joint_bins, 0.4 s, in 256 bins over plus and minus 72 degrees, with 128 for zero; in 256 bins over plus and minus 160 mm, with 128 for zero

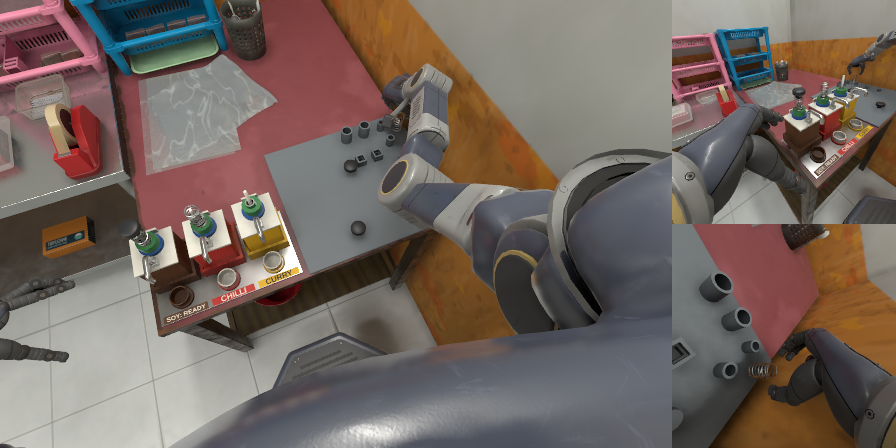R joints 10 47 41 36 -6 -39 -71, 660 -441 81, 11 -37 -92, 96 27 0, 49, tips 15 15 125, 24 79 126, 7 79 126, -10 40 66, -22 39 60. L joints 97 23 -45 80 79 -102 -50, 349 373 192, 4 -61 -79, -92 28 -26, 96, tips 15 12 123, 21 -106 124, 4 -106 125, -13 -107 122, -28 -104 102. Torso joints 699. Base. Head -22 64. Camera 91 -22 764, 40 -16 -90, -37 -93 0

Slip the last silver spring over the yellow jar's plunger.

132 129 128 117 130 136 125 85 128 131 128 128 123 128 128 123 128 128 128 128 128 128 128 128 128 128 128 128 128 128 255 128 128 128 128 128 128 128 128 128 128 128 128 128 128 128 128 128 128 128 128 128
